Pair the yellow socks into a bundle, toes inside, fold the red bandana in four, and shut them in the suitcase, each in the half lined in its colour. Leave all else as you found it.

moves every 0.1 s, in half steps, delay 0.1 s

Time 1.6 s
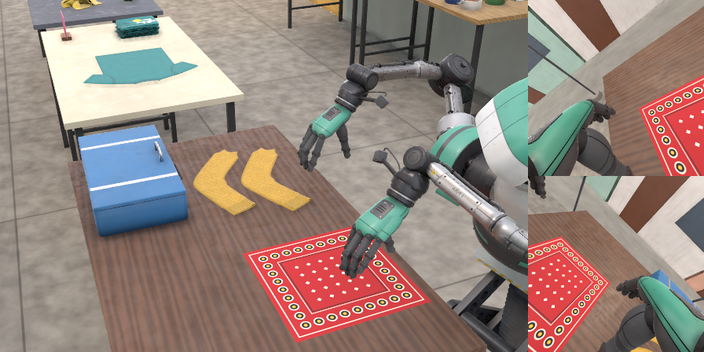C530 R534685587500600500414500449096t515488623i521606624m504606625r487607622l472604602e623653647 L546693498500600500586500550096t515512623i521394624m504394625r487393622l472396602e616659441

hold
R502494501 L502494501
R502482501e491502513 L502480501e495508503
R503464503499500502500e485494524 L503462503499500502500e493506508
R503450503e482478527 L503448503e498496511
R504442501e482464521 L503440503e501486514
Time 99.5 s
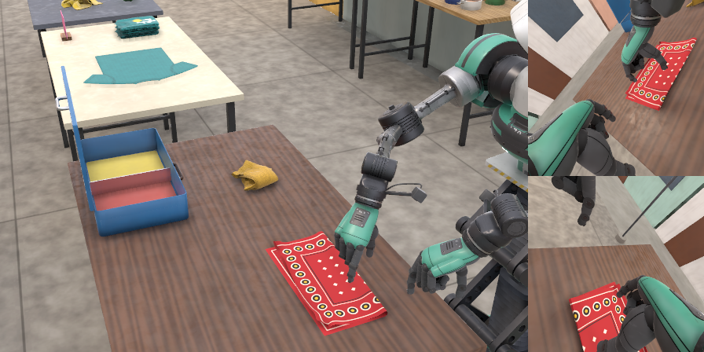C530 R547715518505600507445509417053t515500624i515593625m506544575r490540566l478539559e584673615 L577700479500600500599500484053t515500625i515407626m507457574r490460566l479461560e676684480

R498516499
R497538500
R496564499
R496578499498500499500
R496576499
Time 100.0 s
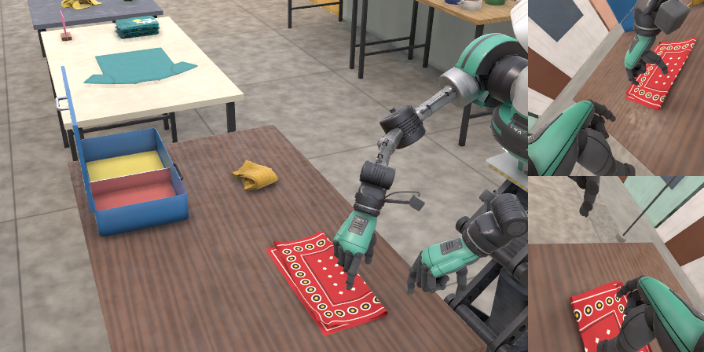C530 R547722518505600507445509417053t515500624i515593625m506544575r490540566l478539559e586676614 L577700479500600500599500485053t515500625i515407626m507457574r490460566l479461560e676684480

R497566500
R498546499
R501532498
R500520500
R500514500
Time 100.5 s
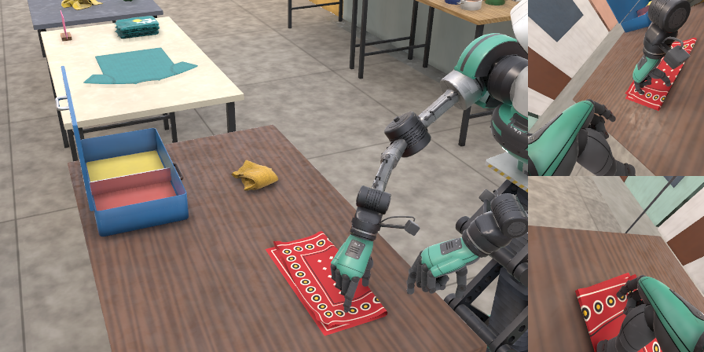C530 R547737517505600507445509417053t515500624i515593625m506544575r490540566l478539559e589681613 L576700479500600500599500485053t515500625i515407626m507457574r490460566l479461560e676684480

R499506502
hold
hold
hold
R505506504501502498500
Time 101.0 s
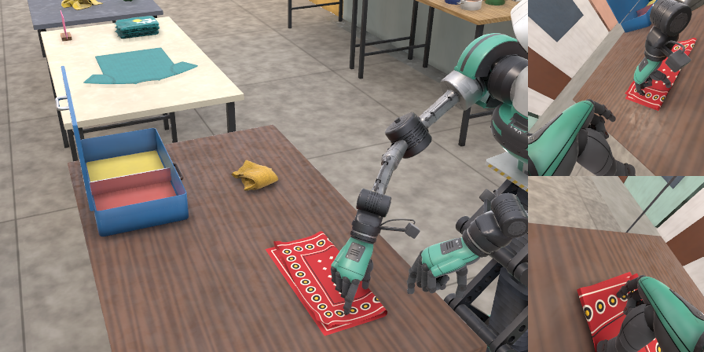C530 R547738517505600506444508417053t515500624i515593625m506544575r490540566l478539559e589681613 L577700479500600500599500485053t515500625i515407626m507457574r490460566l479461560e676684480

R513506506503504500500i501501500
R529506512504508498500
R547506517504512498500
R558506524504516498500i501497501
R565504532503520500500i501496501
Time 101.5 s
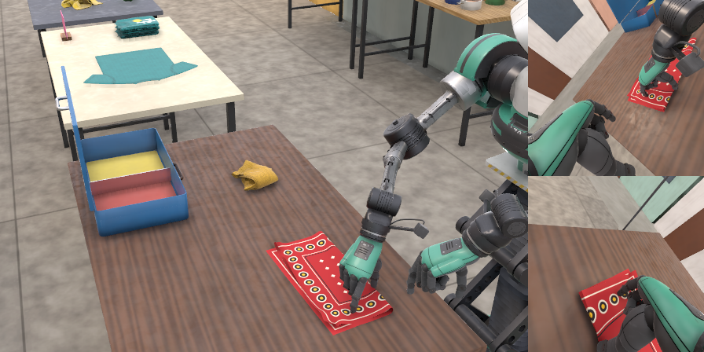C530 R554737520505600506438508422055t515500624i515597625m506544575r490540566l478539559e589685618 L577700479500600501599500485053t515500625i515407626m507457574r490460566l479461560e676684480

R565504538504520498500i501495501
R564504539503520497500i501494501
R563504544503520497500
R560504547501520498500i501495501
R555504553503520500500
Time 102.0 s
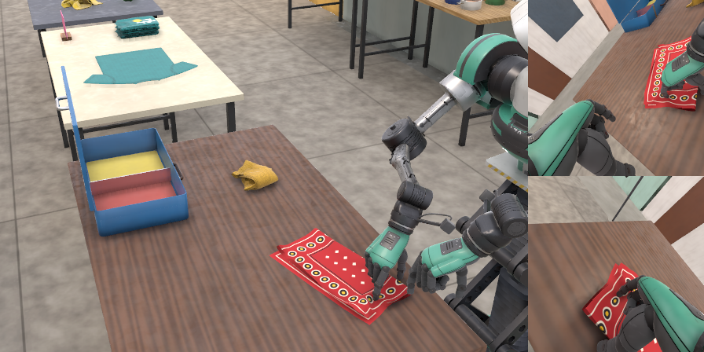C530 R568737528506600505427508432054t515500624i515594625m506544575r490540566l478539559e591692627 L577700479500600501599500485053t515500625i515407626m507457574r490460566l479461560e676684480

R552502556504520498500i500496501
R547502559503522497500
R543502561503522497500
R539502565501522498500
R535502567503522500500
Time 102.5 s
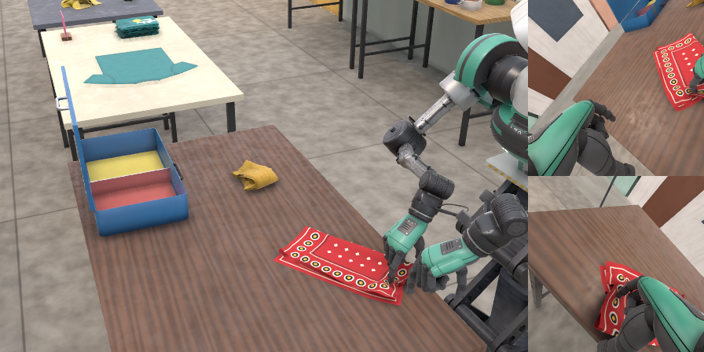C530 R581737544507600504415508448052t515500624i516591626m506544575r490540566l478539559e594699640 L577700479500600501599500485053t515500625i515407626m507457574r490460566l479461560e676684480

R529502570501522498500i500499500
R523502571501522498500
R518502574501522498500i499500499
R511502573503522500500i499501499
R505502573501522498500
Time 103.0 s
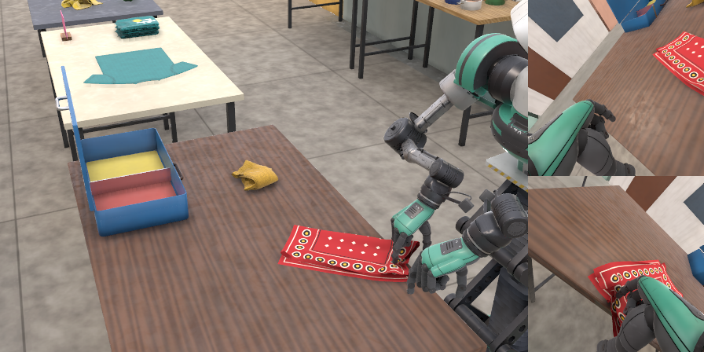C530 R586737559508600503408508463052t515500624i515591626m506544575r490540566l478539559e597701650 L577700479500600501599500485053t515500625i515407626m507457574r490460566l479461560e676684480

R500502574501522498500
R494502571501522498500i500501500
R488504569503520500500
R487504558503518500500
R490506542501514498500
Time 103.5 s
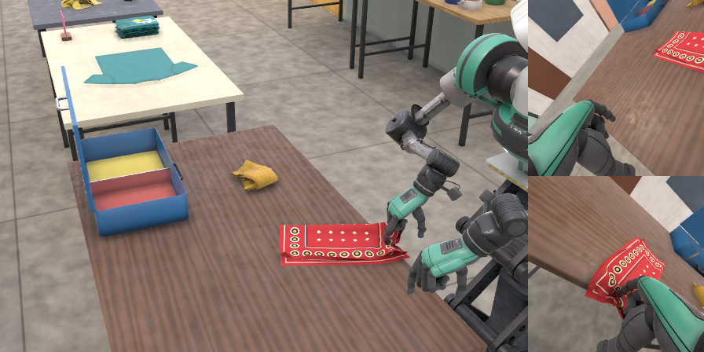C530 R585737576508600502402508480053t515500624i515594625m506544575r490540566l478539559e601701664 L577700479500600501599500485053t515500625i515407626m507457574r490460566l479461560e676684480

R493506523501508498500
R496506510
R498506506
hold
hold
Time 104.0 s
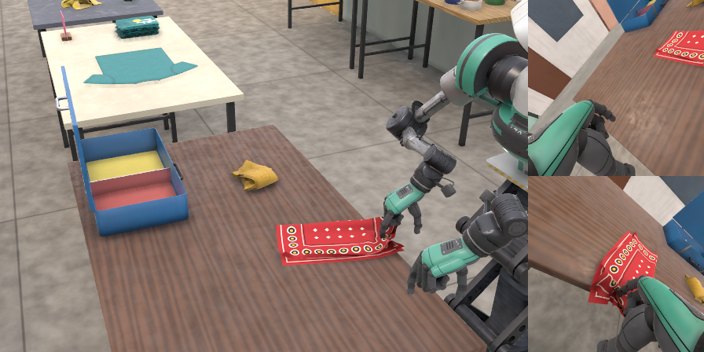C530 R583737580508600502402508484053t515500624i515594625m506544575r490540566l478539559e602700668 L577700479500600501599500485053t515500625i515407626m507457574r490460566l479461560e676684480

hold
Ri499499501
R500500500500500500500
R500498500i499498501
R500494500501500496500
R500484500i500499500
R500472500
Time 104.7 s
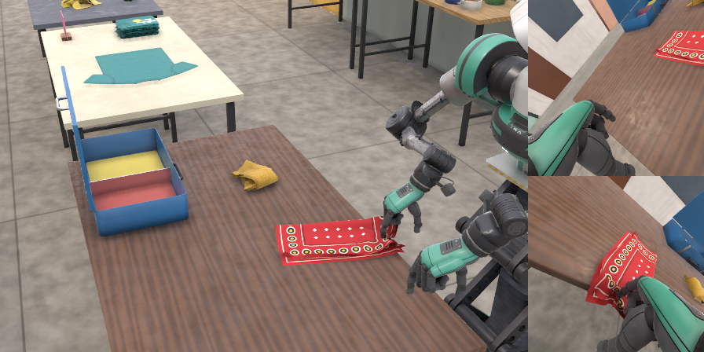C530 R583736581509600502402509484053t515500624i514592626m506544575r490540566l478539559e601700668 L576700479500600500599500485053t515500625i515407626m507457574r490460566l479461560e676684480

R500470500i501501499
R500476500
R500486500
hold
hold
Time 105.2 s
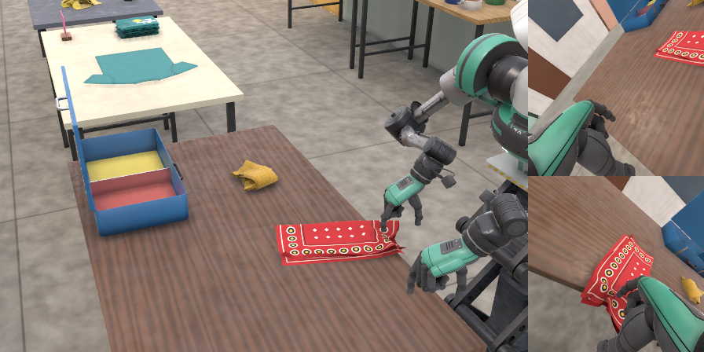C530 R583731581509600502402509484053t515500624i515593625m506544575r490540566l478539559e600700667 L576700479500600500599500485053t515500625i515407626m507457574r490460566l479461560e676684480

hold
hold
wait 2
R500504500499502510500t500502500i500497500
R500510500497502521500t500508500i500494500
R500516500497502531500t500511500i500494500
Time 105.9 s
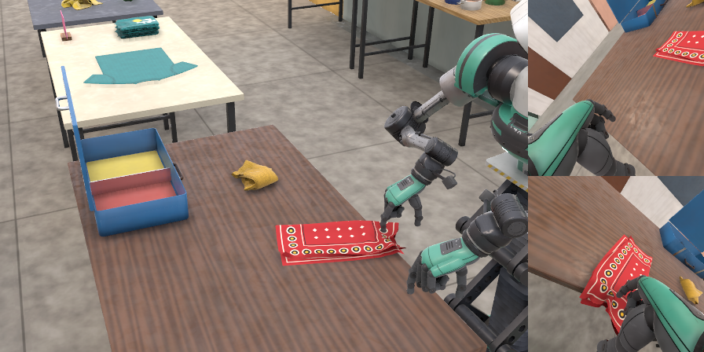C530 R583732581503600501401503485049t515503624i515590625m506544575r490540566l478539559e601700667 L576700479500600500599500485053t515500625i515407626m507457574r490460566l479461560e676684480

R500518500495502536500t500505500i500494500
R500518500496504539500t500504500i500494500
R497518500494504540500t500502500m500500499
R497518500494502540500t500508500i500492500m500500497r500500498l500501498e507504501
R496518502496502539500t500499500i500499500m500500499r499500500l501500500
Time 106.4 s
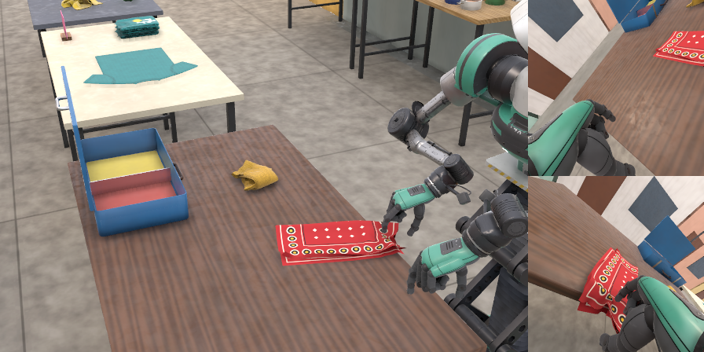C530 R582736580471596498405471488036t515511624i515581625m506544573r490540566l478539559e604702669 L576700479500600500599500485053t515500625i515407626m507457574r490460566l479461560e676684480

R497516500496502539500t500499500i500501500m500500501r500500501
R497518500494504537500t500498500r500500501l500500501
R497520500496504539500l500500501
R497520500496502539500
R498522499496502539500
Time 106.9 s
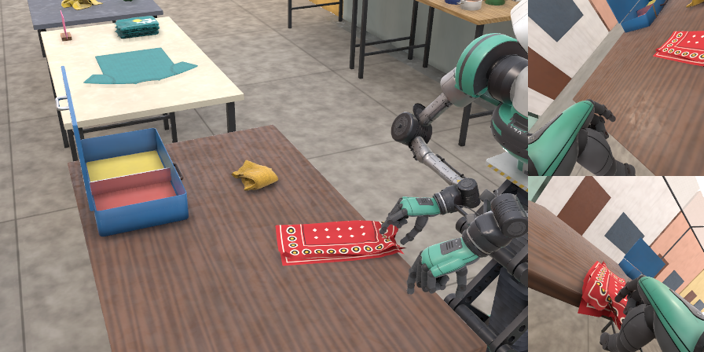C530 R580740580444583496418444492037t515511624i515582625m506544574r490540566l479539559e606704667 L576700479500600500599500485053t515500625i515407626m507457574r490460566l479461560e676684480

R497524500494502537500e530524489
R498524499494502534500e539528492
R499522502496502529500e539524494
R500518500498500517500e524514494
R499516502
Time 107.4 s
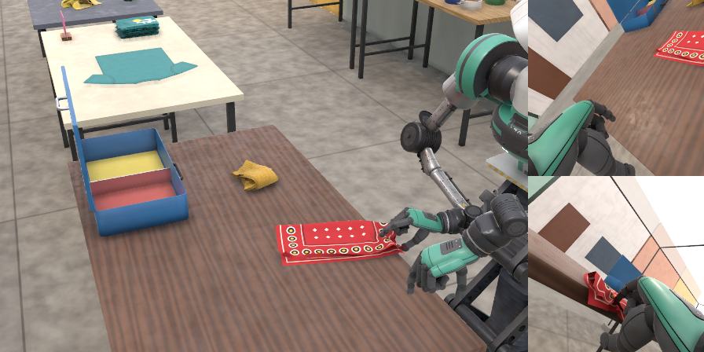C530 R579745580423564495437423495037t515511624i515582625m506544574r490540566l479539560e613709665 L576700479500600500599500485053t515500625i515407626m507457574r490460566l479461560e676684480

R498510499
hold
hold
hold
Ri500497501
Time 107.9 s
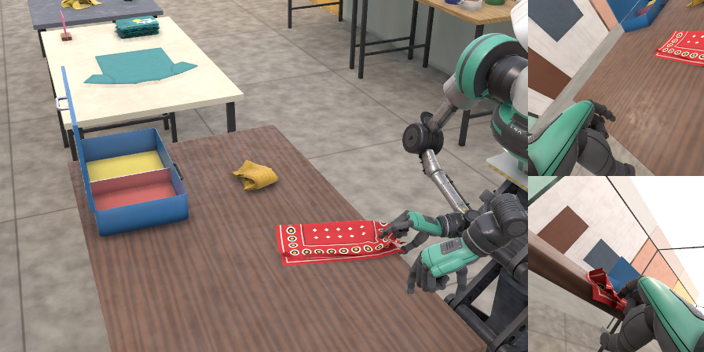C530 R579746580422562495438422495038t515511624i515585625m506544574r490540566l479539560e614710664 L577700479500600500599500485053t515500625i515407626m507457574r490460566l479461560e676684480

hold
Ri500496500
Ri500495500
hold
Ri501494500
hold
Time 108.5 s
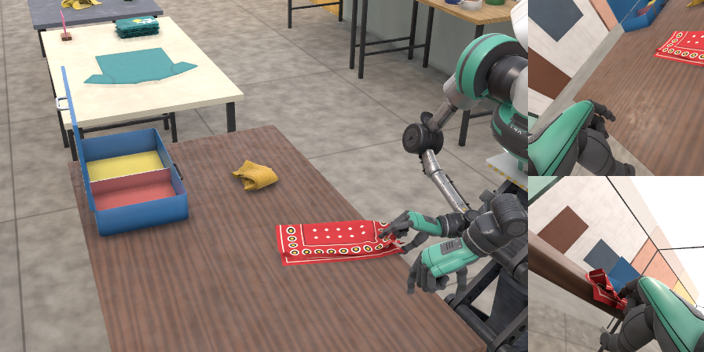C530 R579746580422562495438422495038t515511624i515585626m506544574r490540566l479539560e614710664 L577700479500600500599500485053t515500625i515407626m507457574r490460566l479461560e676684480

Ri501494500
Ri501493500
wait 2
Ri501492499
hold
R499500502500500500500t500505500i500499500
R499496502499500504500t500510500i500501500
R496492502499500507500t500511500
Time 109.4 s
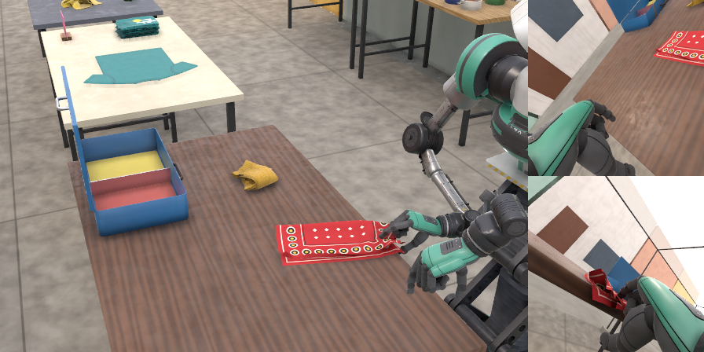C530 R578746580422562495438422495035t515513624i515583625m506544574r490540566l479539560e614710664 L577700479500600500599500485053t515500625i515407626m507457574r490460566l479461560e676684480

R493490499499500510500t500510500
R493492499498500511500t500509500e510506501
R494494498498500511500t499500500i500498500e516508500
R494498500499500507500t500502499i500492500m500500499r500500499l500500499
R493494499500500506500t500501500i500497500m501500500r501500500l501500500
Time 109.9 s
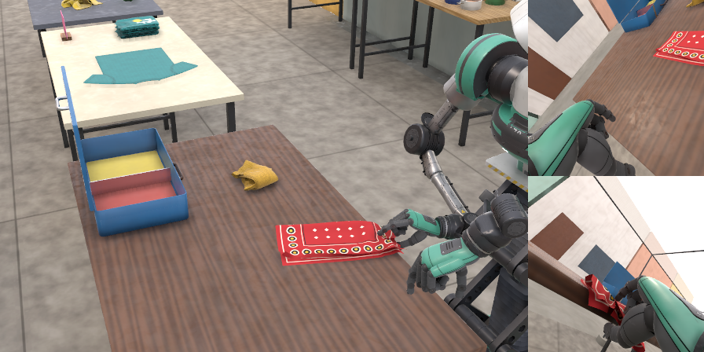C530 R577744580417556494444417496023t515526625i515584625m506544574r490540566l479539560e616711664 L576700479500600500599500485053t515500625i515407626m507457574r490460566l479461560e676684480

R494496500500500503500t500503500i500494500m501500500r501500500
R496494499i500491500m500500501r500500501
R497494500t500503500i500488500m499500500r499500500
R497494500t500503500i500489500
R499494502500500497500i500499500
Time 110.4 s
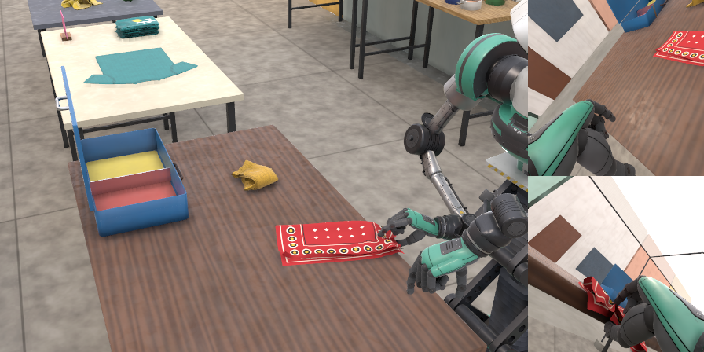C530 R576743580416554494447416496014t515528624i515570625m506544574r490540566l479539560e615711664 L576700479500600500599500485053t515500625i515407626m507457574r490460566l479461560e676684480

R502492501t500508498i500496499m500500498r500500498l500500499
R503494503500500497500t500501500i500496500m500500501r501500500l499500500
R503494503500500497500t500501500i500497500m501500500
Rt500503499i500494499m500500499r500500499l500500499
R502496501501500498500t501510497i501490497m500500497r499500497l501501497
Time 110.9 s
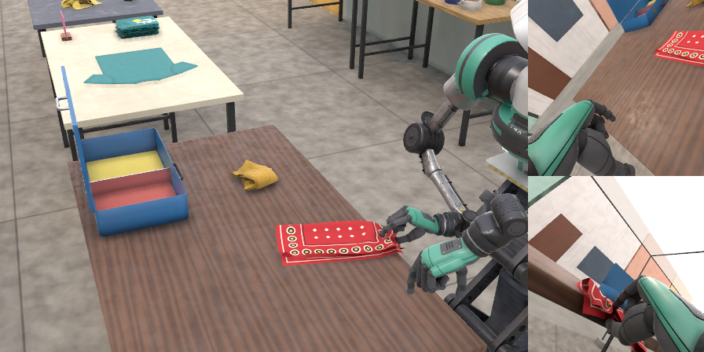C530 R576741581417555494445417496007t515532624i516565625m506543574r491540566l478539559e615710665 L576700479500600500599500485053t515500625i515407626m507457574r490460566l479461560e676684480

R502498501501500498500m500500497
Rm500500497r500500497l501501497
Rm500500497r500500497
Rt500501500i500499500m500500497l500500498
Rt500499501i500501501m500500497r500500497l500500498
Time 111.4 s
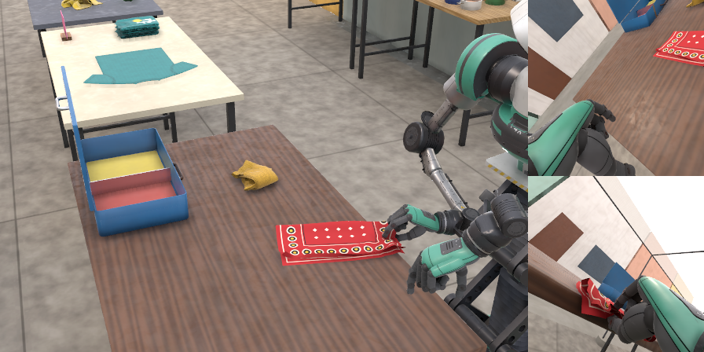C530 R576741581417556494444417496000t516540622i516556623m506544570r490540562l479540556e615710666 L576700479500600500599500485053t515500625i515407626m507457574r490460566l479461560e676684480

Rt500498501i500502501m500500497l500500498
Rt499497501i499503501r500501498l500501498
Rr500502500l500501500
Rt499497501i499502501m500500502r500501501l500500501
Rt500498501i500502501m500500503r500500502l501499502
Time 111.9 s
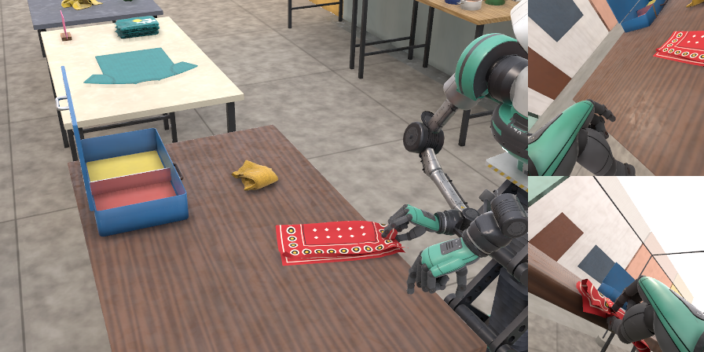C530 R576741581417556494444417496000t515538623i516559624m507544566r490541559l478541553e615710666 L576700479500600500599500485053t515500625i515407626m507457574r490460566l479461560e676684480

Rt500494501i500503501m500500506r500499505l501498505
Rt500494501i500503501r500500504l500500503
Rt500501501i500498501m500500505r500500505l500499504
R501496498i500496500
R503494500500500497500t500505500i500494500
